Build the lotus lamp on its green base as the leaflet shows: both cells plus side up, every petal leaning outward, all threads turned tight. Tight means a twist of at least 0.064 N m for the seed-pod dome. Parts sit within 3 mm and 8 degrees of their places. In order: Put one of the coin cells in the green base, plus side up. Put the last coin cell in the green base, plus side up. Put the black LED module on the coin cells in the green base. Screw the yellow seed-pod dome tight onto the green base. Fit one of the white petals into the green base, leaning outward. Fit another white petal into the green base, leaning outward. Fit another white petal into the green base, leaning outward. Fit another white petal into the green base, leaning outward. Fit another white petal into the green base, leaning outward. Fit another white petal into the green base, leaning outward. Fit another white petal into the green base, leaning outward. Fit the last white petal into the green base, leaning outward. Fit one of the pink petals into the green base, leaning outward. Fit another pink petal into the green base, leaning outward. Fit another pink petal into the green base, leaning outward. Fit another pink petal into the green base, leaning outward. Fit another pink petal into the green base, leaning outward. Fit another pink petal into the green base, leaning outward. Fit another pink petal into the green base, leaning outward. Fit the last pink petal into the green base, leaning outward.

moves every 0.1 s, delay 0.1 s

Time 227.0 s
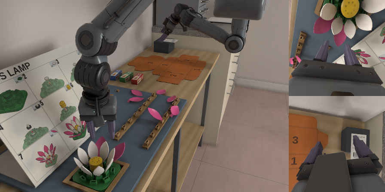C528 R526603641452579539520467592094e621594576 L469615397500598520400501498046e523491390

L529490533492468498500
L533490536492466497500
L534493539494467496500
L534497540495470496500
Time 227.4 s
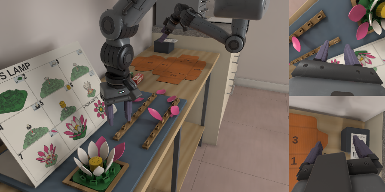C528 R526603641452579539520467592094e621594576 L481610411496600507412500452046e529483389

L535504539495473496500
L534511539496475496500
L531515534497478495500
L526516528498481496500
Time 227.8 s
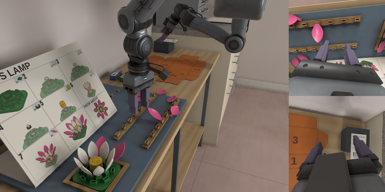C528 R526603641452579539520467592094e621594576 L495611426500600499436499423046e527487389

L520513520499486497500
L513509513499492498500
L506504506500496499500
L502501502
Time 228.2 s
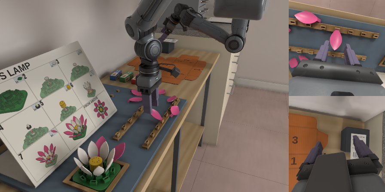C528 R526603641452579539520467592094e621594576 L505617438506600497458500409046e522497389

hold
hold
L500507500
L500514499501500500500
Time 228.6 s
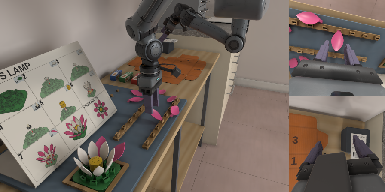C528 R526603641452579539520467592094e621594576 L506617438506600498460500409046e522497389

L501514499
L501511499
L500506500
L500502500
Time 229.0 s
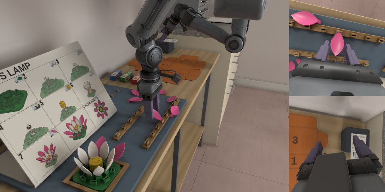C528 R526603641452579539520467592094e621594576 L506623438506600498459501409046e520501389

hold
L500500500500500500483
hold
hold
hold
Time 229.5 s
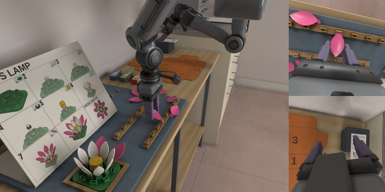C528 R526603641452579539520467592094e621594576 L506623438506600498459501409037e520501389

hold
hold
L500497500
L500493500
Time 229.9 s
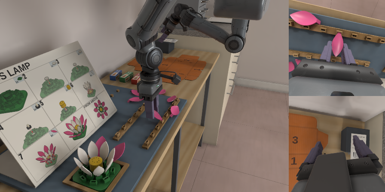C528 R526603641452579539520467592094e621594576 L506623438506600498459501409031e520501389

L500490500
L500489500
L499488499500501501500
L496488497
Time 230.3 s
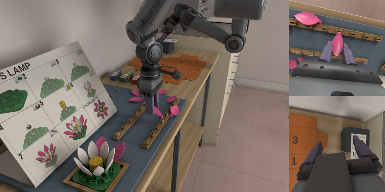C528 R526603641452579539520467592094e621594576 L506619438506600498459501409031e521498389

L489490493500503500500
L481493487501506501500
L473494480501507501500
L467493474501507502500
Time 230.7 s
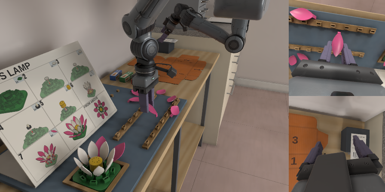C528 R526603641452579539520467592094e621594576 L502615435504600499455501411031e523493389

L462492472501507502500
L460493471500507501500
L459494473500507501500
L458494475501507502500
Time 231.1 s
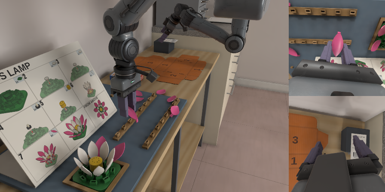C528 R526603641452579539520467592094e621594576 L486612423502600499445501416031e525490389

L457495475501506502500
L457497475500506501500
L458500474500506501500
L461503472501506502500
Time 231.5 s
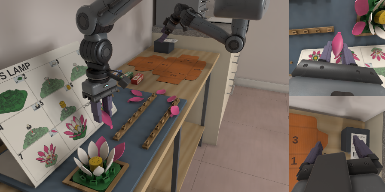C528 R526603641452579539520467592094e621594576 L464610410500600501436501423031e521495389

L469507468501507502500
L480513464500507502500
L489515466500505501500
L496515472500504501500
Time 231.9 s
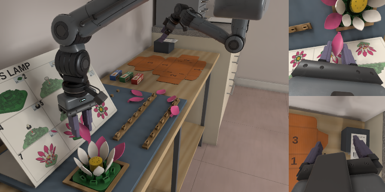C528 R526603641452579539520467592094e621594576 L453613398498600502430500429031e517504391

L499512481
L502509490
L502505495
hold
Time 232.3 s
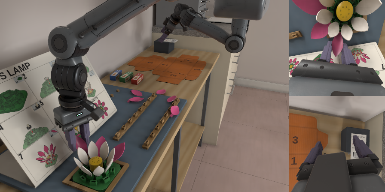C528 R526603641452579539520467592094e621594576 L453619389498600503427500431031e516507391

hold
hold
L501501500500501500500
L502502499
L502502499
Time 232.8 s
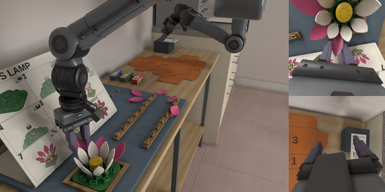C528 R526603641452579539520467592094e621594576 L453619389498600502427500432031e516507391

L501502500
L500503500
L500504500
L501503500
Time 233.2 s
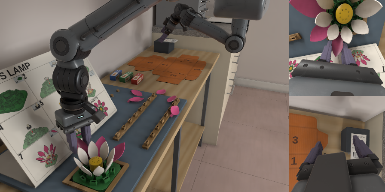C528 R526603641452579539520467592094e621594576 L453620388498600502427500432031e516507391

L501503500
hold
hold
hold
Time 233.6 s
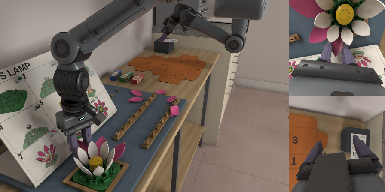C528 R526603641452579539520467592094e621594576 L454621388498600502427500432031e516508391

L500502500
L500503500500500501512
L500503500
hold
hold
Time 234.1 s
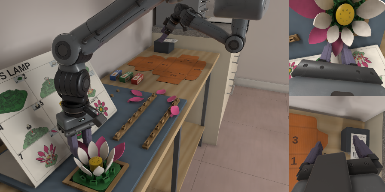C528 R526603641452579539520467592094e621594576 L454622388497600502427499432031e516508391

hold
hold
L499498500
L498491502
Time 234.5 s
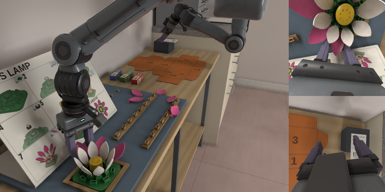C528 R526603641452579539520467592094e621594576 L454622388497600502427499432043e516508391

L498484504500501500503
L500482507499502500500
L504483512499503500500
L511486521498506501500
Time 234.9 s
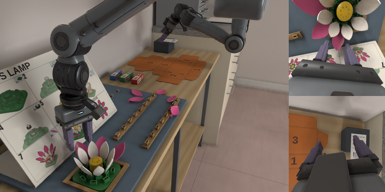C528 R526603641452579539520467592094e621594576 L453617390497600502426499433046e517505391

L518489530496510503500e512477496
L520493538494517508500e514477496
L520497544492524512500
L522503547494526512500
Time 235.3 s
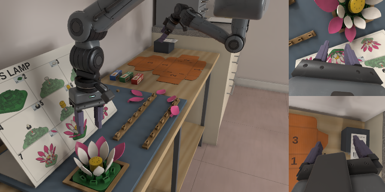C528 R526603641452579539520467592094e621594576 L458612400493600498418493443046e522495389

L523507548497525510500
L524508548499523507500
L527507547501520503500
L529506546502517499500
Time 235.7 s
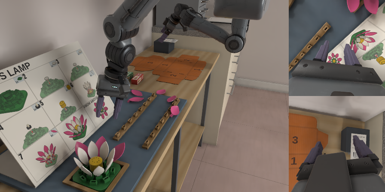C528 R526603641452579539520467592094e621594576 L469614423473596497405473482046e524491389

L530505546501515497500
L531505546501513496500
L531505545501512495500
L531506544500512494500
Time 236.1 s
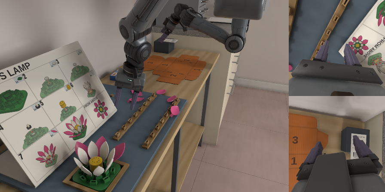C528 R526603641452579539520467592094e621594576 L482616443477597505403476504046e521496389

L531506545499512494500
L530505545499512494500
L530506545499512494500
L530508545498512494500
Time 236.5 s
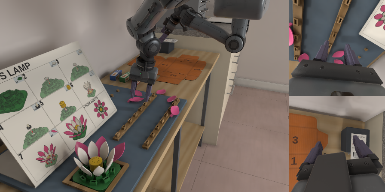C528 R526603641452579539520467592094e621594576 L494618461485599507403484520046e514514392

L528508545497511495500e477564537
L524509541497510496500e475551545
L521510537497510496500e473535547
L521510534497510497500e468519551
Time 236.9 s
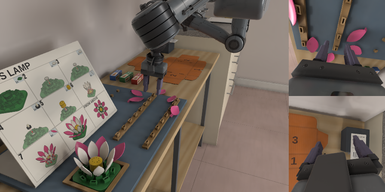C528 R526603641452579539520466592094e621594576 L508622482495600506408493538046e505539407

L519510533496510498500e466509555
L515509529496509498500e472504551
L511507521497506498500e482502538
L507505512499504499500e491501522
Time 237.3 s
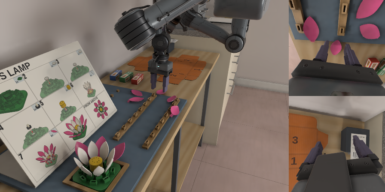C528 R526603641452579539520466592094e621594576 L516626497499600501415499552046e491545430

hold
hold
L500500500
hold
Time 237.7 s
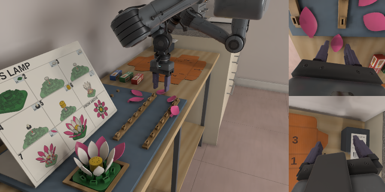C528 R526603641452579539520467592094e621594576 L518627500500600500417500555046e489545435

L500502500500499500500
L500507499500498499500e500498497
L500511499501498499500e500497496
L499511499e500498498
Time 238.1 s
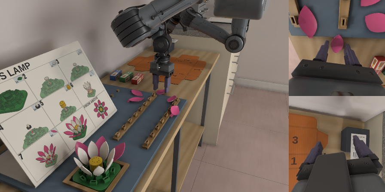C528 R526603641452579539520467592094e621594576 L518629500501600500416500553046e489545435

L500508500500499500483e499499500
hold
hold
L500500499
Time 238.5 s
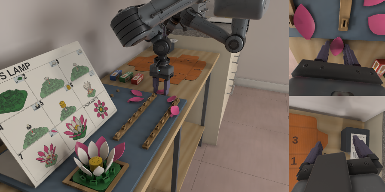C528 R526603641452579539520467592094e621594576 L518632500501600501415500553037e489545435

hold
hold
L500499500
L500496500e497496501
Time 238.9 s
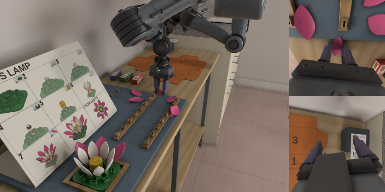C528 R526603641452579539520467592094e621594575 L518632500501600501415500553031e489545435

L500491500e494490503
L500485500e491484505
L498483499500501500500e491482504
L495486496499504500500e493484501
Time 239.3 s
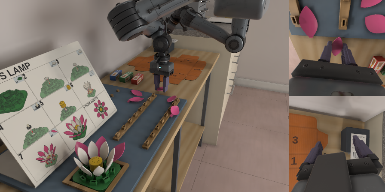C528 R526603641452579539520467592094e621594575 L518627500501600501415500553031e487541436

L489490490498507501500e495482497
L481493483497512502500e496476493
L473493477496517503500e496469488
L466491472495521505500e498465486
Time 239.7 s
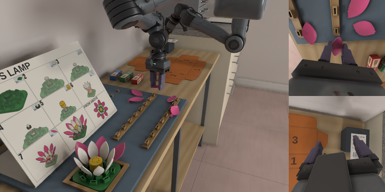C528 R526603641452579539520467592094e621594576 L512623494498600497423500564031e484532434

L462490469495525507500e504470477
L461490468494528508500
L462492467494530509500
L465494468496531510500
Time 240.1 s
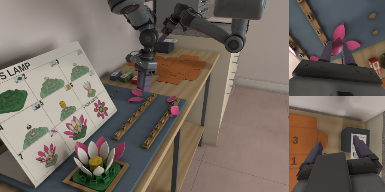C528 R526603641452579539520467592094e621594576 L495619481485599492454500589031e486520425

L471497468497530511500
L480500470498527511500
L488501474499523510500
L491501476500521510500
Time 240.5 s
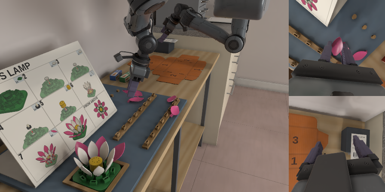C528 R526603641452579539520467592094e621594576 L484618467468595498494500600031e500517404

L494500477501520510500
L497499476502518511500
L499498476503518511500e551480474
L500497478504517511500e538476484
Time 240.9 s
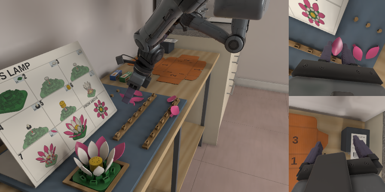C528 R526603641452579539520467592094e621594576 L482618457456589510522500597031e523512387

L500497480504515510500e526479491
L502500485503510507500
L504503492501505504500
L504505497
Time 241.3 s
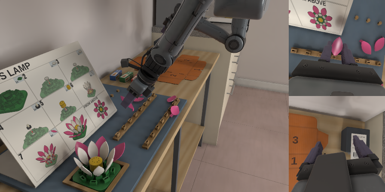C528 R526603641452579539520467592094e621594575 L482618449448583522540500592031e536504382

hold
hold
hold
L501501500501500501500
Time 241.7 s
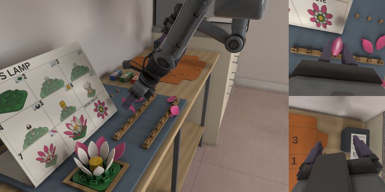C528 R526603641452579539520467592094e621594575 L483619448448582523540501591031e535504383

L502502500502499502500
L502502500
L501502500
L500503500
